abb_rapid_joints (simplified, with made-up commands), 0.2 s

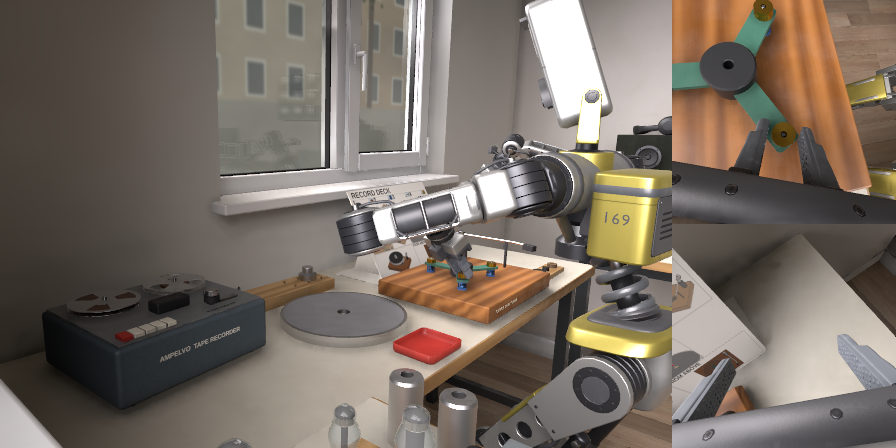R joints 78 67 -63 97 -116 80 41, 549 -404 951, 54 -14 -83, -24 -97 0, 110. L joints 66 46 -81 126 -94 60 -26, 307 24 818, -11 -58 -81, -98 19 0, 32. Torso joints 314. Base. Camera -435 1052 1172, 76 -62 -19, -63 -77 1
T_ROB_R: MoveAbsJ [77.6,67.0,-63.3,96.7,-115.5,79.8,41.0], v10, fine, tool0;
T_ROB_R: g_MoveTo 110.0;
T_ROB_L: MoveAbsJ [65.7,45.7,-80.8,126.0,-93.7,60.0,-26.4], v10, fine, tool0;
T_ROB_L: g_MoveTo 32.4;
Set_torso [314.2];
Set_base [0.0,0.0,0.0];

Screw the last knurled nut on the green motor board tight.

T_ROB_R: MoveAbsJ [77.5,67.1,-63.3,96.7,-115.5,79.8,41.0], v10, fine, tool0;
T_ROB_L: MoveAbsJ [66.9,44.6,-81.9,128.9,-101.3,61.8,-12.4], v60, fine, tool0;
Set_base [-0.2,0.0,0.0];
